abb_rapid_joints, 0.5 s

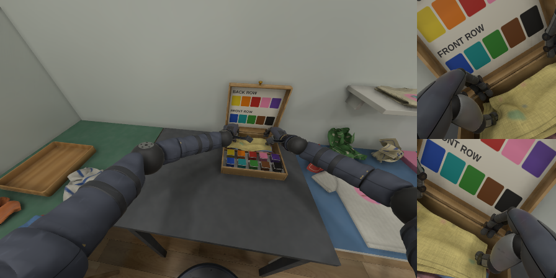R joints 66 46 -83 75 -157 24 -109, 738 -264 846, 42 17 -89, 91 0 42, 32, tips 15 24 124, 24 70 125, 6 72 126, -10 40 66, -22 39 59. L joints 73 1 -94 52 17 -36 86, 747 -93 847, 39 -23 -89, -90 13 -42, 30, tips 15 -24 125, 24 -69 126, 6 -69 125, -10 -40 66, -21 -39 60. Torso joints 651. Base. Head 5 42. Camera 134 7 1369, 74 7 -67, 9 -100 0
T_ROB_R: MoveAbsJ [66.3,45.5,-83.3,75.2,-156.9,24.1,-108.6], vmax, fine, tool0;
T_ROB_R: g_MoveTo 31.9;
T_ROB_R: Set_thumb [14.9,24.2,124.0];
T_ROB_R: Set_index [23.5,69.7,125.2];
T_ROB_R: Set_middle [6.4,72.5,126.1];
T_ROB_R: Set_ring [-9.7,39.9,65.9];
T_ROB_R: Set_little [-21.7,39.4,59.1];
T_ROB_L: MoveAbsJ [72.9,0.7,-94.3,51.7,16.6,-35.8,85.6], vmax, fine, tool0;
T_ROB_L: g_MoveTo 29.6;
T_ROB_L: Set_thumb [15.3,-24.5,124.5];
T_ROB_L: Set_index [23.8,-68.7,125.8];
T_ROB_L: Set_middle [6.2,-69.4,125.4];
T_ROB_L: Set_ring [-9.8,-40.2,66.3];
T_ROB_L: Set_little [-21.4,-39.2,59.6];
Set_torso [650.9];
Set_base [0.0,0.0,0.0];
Set_head [5.0,41.9];

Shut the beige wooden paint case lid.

T_ROB_R: MoveAbsJ [65.8,46.3,-82.9,76.6,-157.5,24.7,-108.2], vmax, fine, tool0;
T_ROB_R: g_MoveTo 30.8;
T_ROB_R: Set_thumb [14.9,23.5,124.0];
T_ROB_R: Set_index [23.6,70.1,124.9];
T_ROB_R: Set_middle [6.4,69.9,125.5];
T_ROB_R: Set_little [-21.5,39.4,59.2];
T_ROB_L: MoveAbsJ [72.8,1.4,-94.1,53.5,16.1,-36.8,86.0], vmax, fine, tool0;
T_ROB_L: g_MoveTo 29.7;
T_ROB_L: Set_thumb [15.3,-24.4,124.5];
T_ROB_L: Set_index [23.8,-69.1,125.2];
T_ROB_L: Set_middle [6.1,-69.6,125.5];
T_ROB_L: Set_ring [-9.8,-40.2,66.4];
T_ROB_L: Set_little [-20.9,-39.4,59.5];
Set_head [5.1,41.9];
